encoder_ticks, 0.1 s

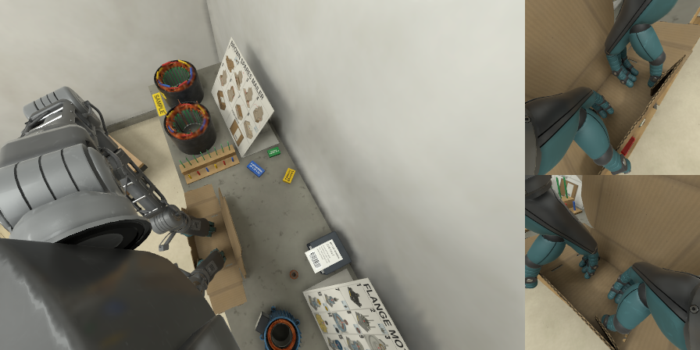R joints -31 -2 -63 80 -54 -48 88, 30 176 32, -23 29 -93, 97 6 -22, 30, tips 15 26 124, 21 70 126, 4 70 125, -12 71 122. L joints -16 68 -75 114 -25 -36 69, 40 282 33, -28 19 -94, -77 54 34, 83, tips 15 2 124, 22 -96 125, 4 -96 125, -12 -95 122. Torso joints 612. Base. Head 55 69. Camera 192 46 931, 21 30 -93, 82 -57 0
1694,2026,1327,2953,1430,1503,3052,30,15,26,124,21,70,126,4,70,125,-12,71,122,1871,2825,1194,3347,1758,1638,2833,83,15,2,124,22,-96,125,4,-96,125,-12,-95,122,612,0,0,2048,2673,2830

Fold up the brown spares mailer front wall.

1692,2030,1327,2959,1430,1502,3050,32,16,24,125,21,70,126,4,70,125,-12,71,122,1887,2810,1184,3333,1800,1625,2798,87,15,1,124,23,-101,124,4,-101,125,-12,-95,122,612,0,0,2048,2673,2830
